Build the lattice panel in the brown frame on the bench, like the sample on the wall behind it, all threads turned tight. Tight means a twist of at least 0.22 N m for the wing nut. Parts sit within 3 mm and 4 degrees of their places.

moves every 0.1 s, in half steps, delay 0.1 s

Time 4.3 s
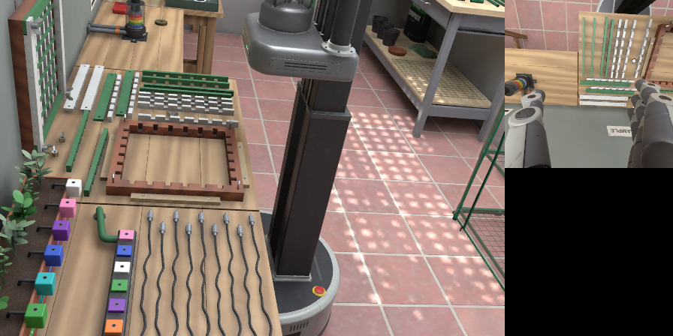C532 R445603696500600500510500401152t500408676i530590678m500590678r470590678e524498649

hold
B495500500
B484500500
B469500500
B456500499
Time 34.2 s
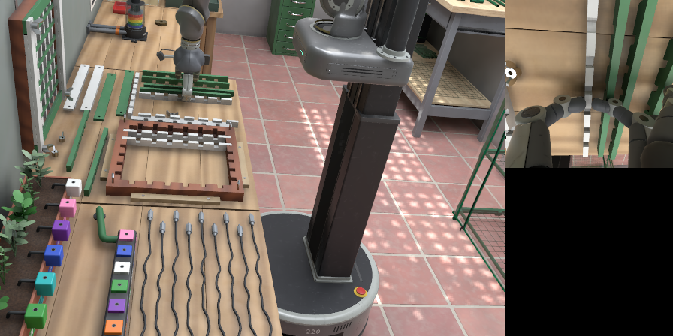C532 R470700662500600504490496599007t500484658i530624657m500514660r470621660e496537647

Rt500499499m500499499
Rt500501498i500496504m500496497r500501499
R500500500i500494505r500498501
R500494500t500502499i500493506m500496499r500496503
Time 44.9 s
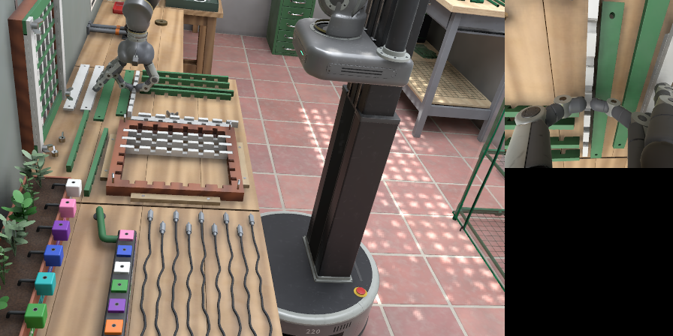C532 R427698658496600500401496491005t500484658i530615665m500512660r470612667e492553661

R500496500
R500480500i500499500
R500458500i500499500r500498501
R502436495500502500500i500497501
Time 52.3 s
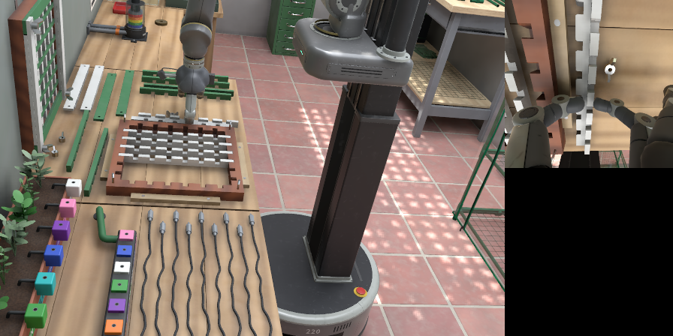C532 R476699624500600504492497600013t500481657i530624657m500517660r470624657e496533619

hold
Rt500505500m500495500
hold
Rm500495500
Rt500504500m500495500
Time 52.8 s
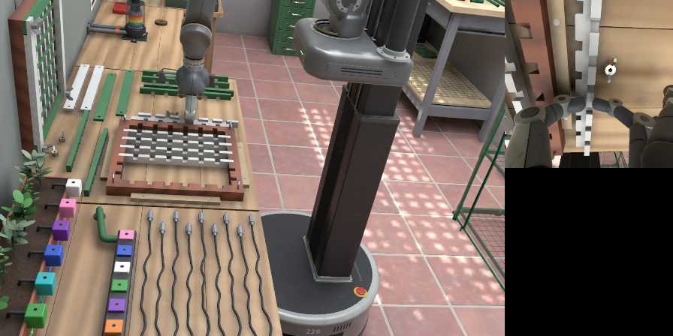C532 R476700624500600503492497600008t500484658i530624657m500514660r470624657e496534619

Rt500500501m500498500
Rt500500499i500498502m500497498r500498501
Ri500495505m500495497r500494505
Rt500502498i500493506m500494497r500493506
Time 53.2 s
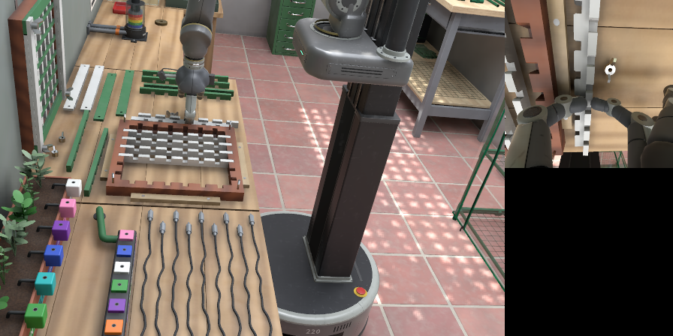C532 R476700624500600503492497600005t500485658i530624657m500513661r470624658e496533619

R500496500i500492506m500495498r500492506
R500488500i500493505m500496498r500492506
R500488500i500492506r500492506
R500494500i500492505r500492505
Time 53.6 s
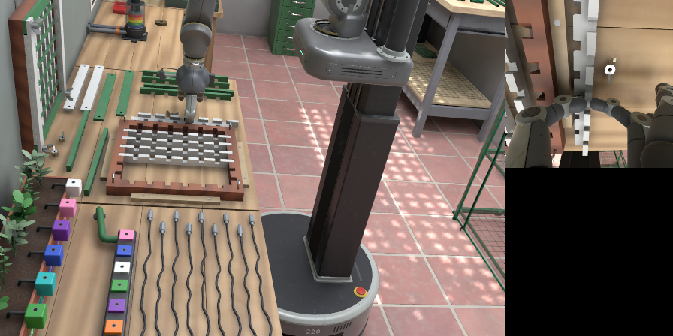C532 R476698623500600503492497600005t500484658i530615664m500512660r470615665e497533619

R500498500i500492505
hold
Ri500497502r500498501
R499490498
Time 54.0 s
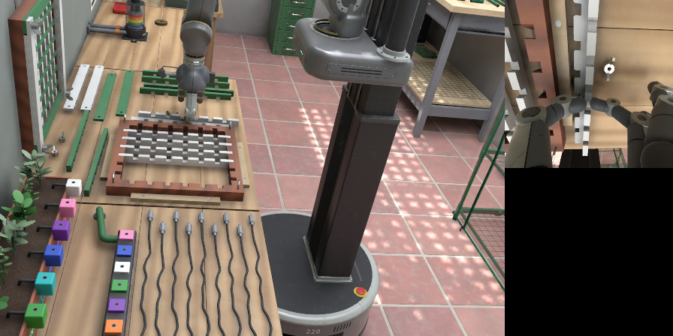C532 R476698623500600503492497600005t500484658i530607670m500512660r470607670e497532619

R499474492
R500452472e534460487
R501432446e551446472
R499434419
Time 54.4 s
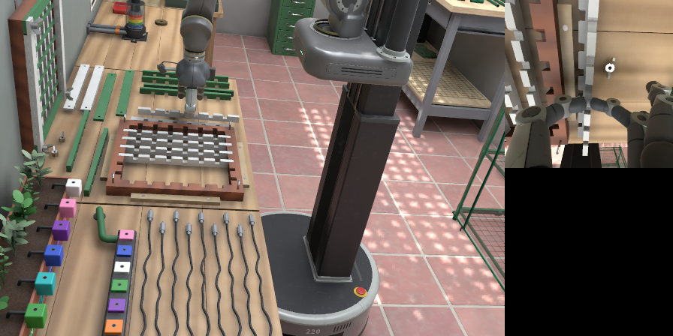C532 R476692621500600503492497600005t500484658i530605671m500512660r470606670e501527618

R499456397498498501500
R497478387
R497492386
R498498385
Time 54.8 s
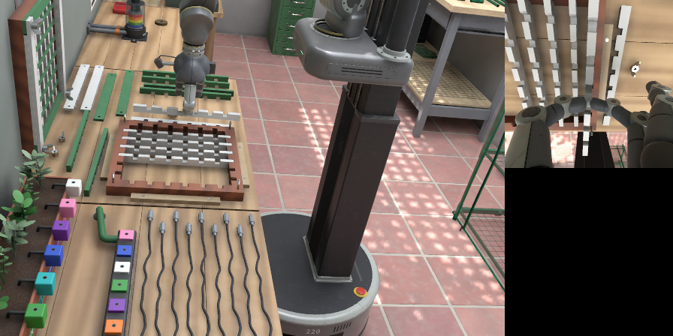C532 R476681599499600503492497600005t500484658i530605671m500512660r470606670e511520605

R497500387498498501500
R497502387e510518447
R497508387497498499500e506522448
R497520392
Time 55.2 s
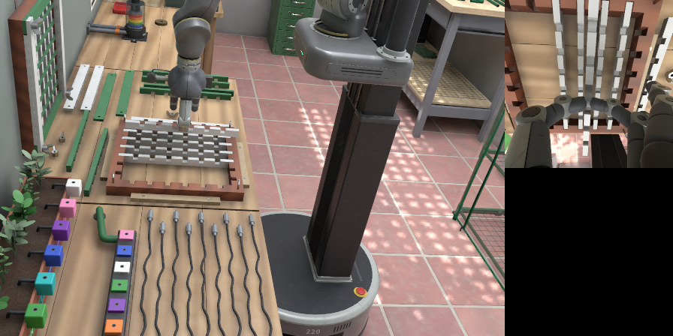C532 R476681574499600502491497600005t500484658i530605671m500512660r470606670e515523590

R499538402
R498544428496498501500
R499536460
R500520483
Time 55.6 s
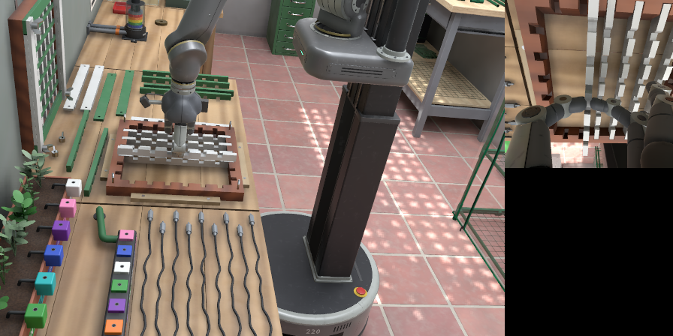C532 R475688553500600502490498599005t500484658i530605671m500512660r470606670e514532577

hold
hold
R499500503
hold
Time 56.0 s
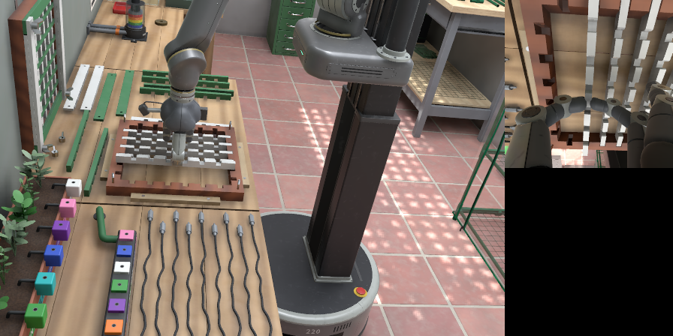C532 R475691550499600501490499599005t500484658i530605671m500512660r470606670e514534575

R503502501
R505508502497500499500
R506510504
R503508503
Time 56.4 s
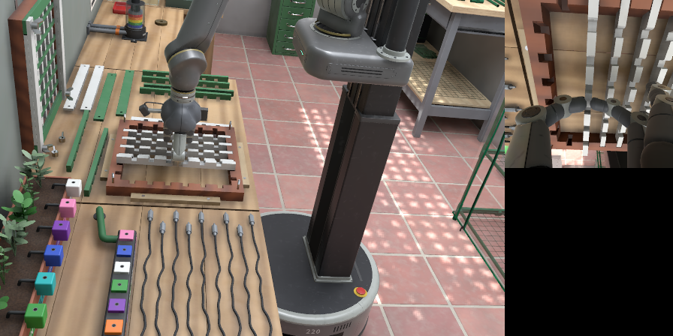C532 R476692550500600500490500599005t500484658i530605671m500512660r470606670e513535576

R500506500
R496504500
R496504501
R499508503
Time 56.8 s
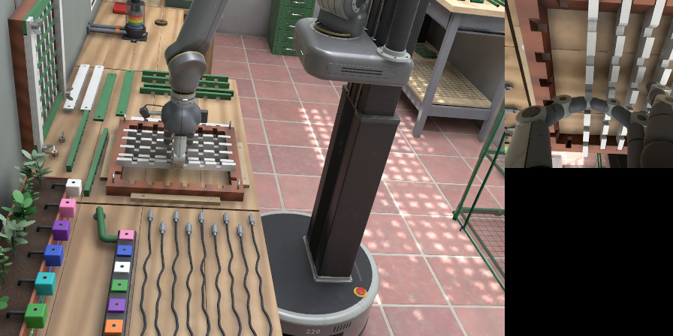C532 R475694550500600499490501599005t500484658i530605671m500512660r470606670e512536576

R500512500
R500512500
R500512500
R500510500
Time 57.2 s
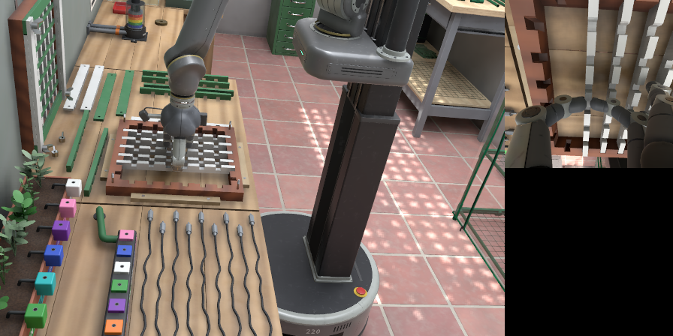C532 R475696551500600499490501599005t500484658i530605671m500512660r470606670e511537575

R500508500
hold
hold
Rt500502499m500497499
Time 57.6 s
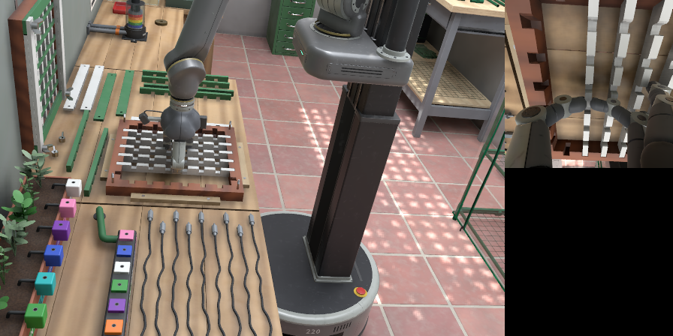C532 R475698551500600499490501599005t500484658i530605671m500512660r470606670e510539574

R500496500t500501500m500499500
R500488500t500499500m500501500
R500480504
R498470518t500498500m500502500
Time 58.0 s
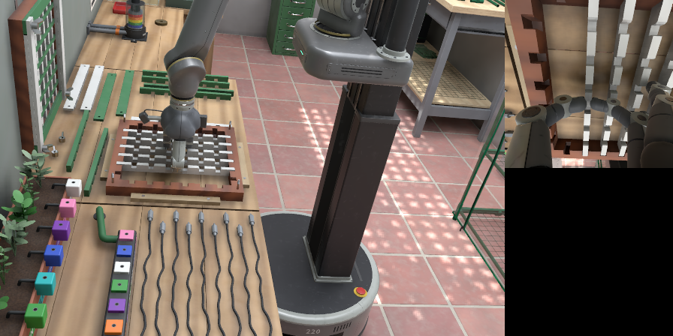C532 R475696551500600499490501599005t500484658i530605671m500512661r470606670e511538575

R496462534t500491500i500509494m500510500r500508495
R492466563502502499500t500483501i500514491m500518499r500512492
R490478590t500479504i500515490m500524506r500513491
R486488602502500499500t500479513i500511492m500522516r500511492
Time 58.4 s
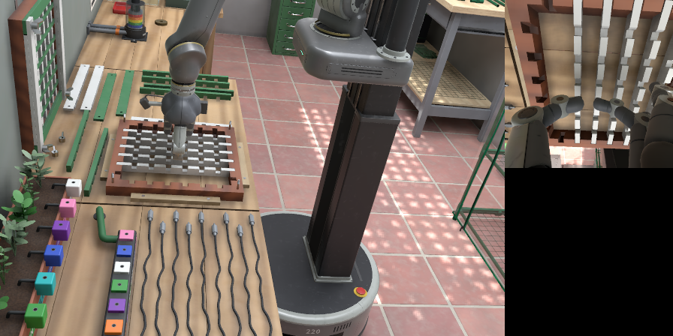C532 R474689559499600500490500600020t500477658i530612667m500521660r470612667e512531581

R485496606504500500500t500480516i500506495m500517515r500508494e478486560
R488500608504502500500t500486513m500513511r500505496e478490560
R486500608504502499500i500502498r500502498
R486500608504502499500
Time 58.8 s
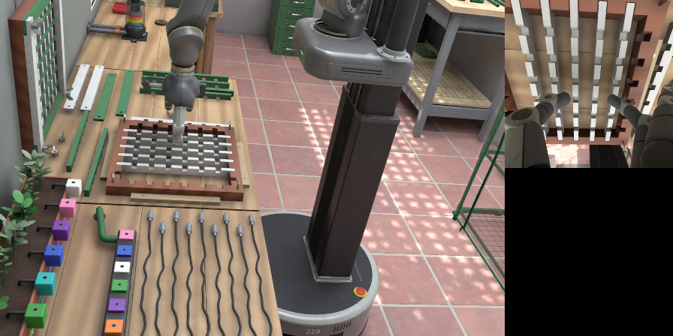C532 R471688582499600502491498600069t500453673i530623658m500545676r470624658e507527594

R486500608504502500500i500501499
R486500608t500499499i500503497r500503497
R486500608504502500500
R487506606t500499500
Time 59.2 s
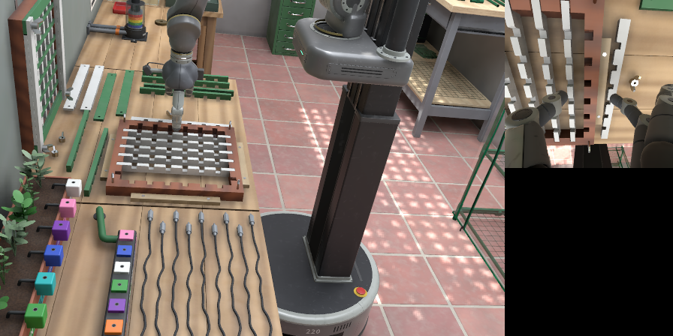C532 R468688606499600504492496600077t500450676i530622659m500549678r470621660e504526608

R489510594504500500500
R491512570
R493512543
R497508520
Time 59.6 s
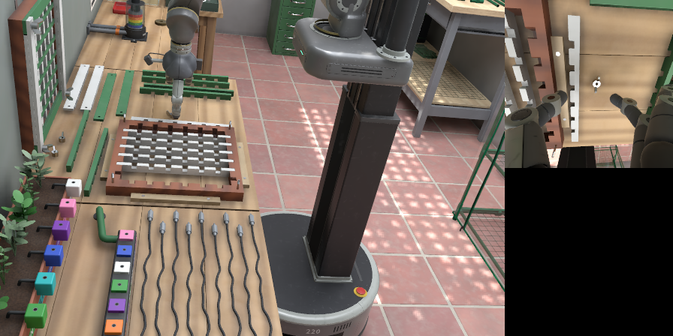C532 R466690627499600506492494599078t500448676i530622659m500549678r470622660e500528619

hold
hold
hold
R500506500
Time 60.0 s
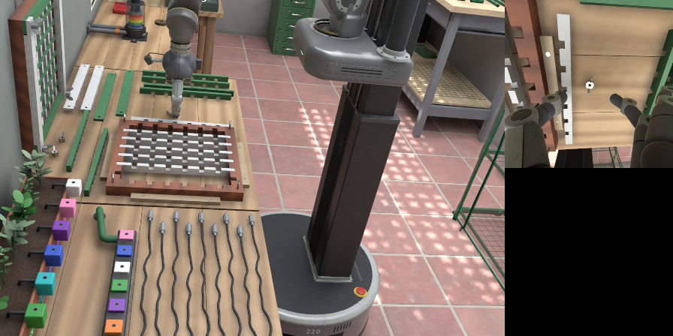C532 R465691630499600507492493599078t500448676i530622659m500549678r470622660e499529621

R500512500
R500520500500502500500
R500524500
R500522500
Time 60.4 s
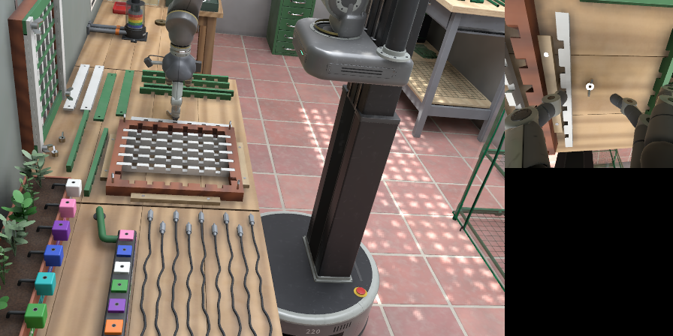C532 R465693630499600507493493600078t500448676i530622659m500549678r470622660e498531620

R500514500
R501506504
R502502510
R505502518
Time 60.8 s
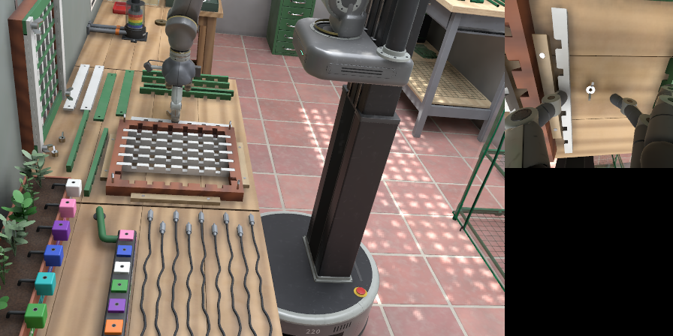C532 R465696630499600507493493600078t500448676i530622659m500549678r470622660e496533621

R507502523
R506502528
R506502526
R505502519
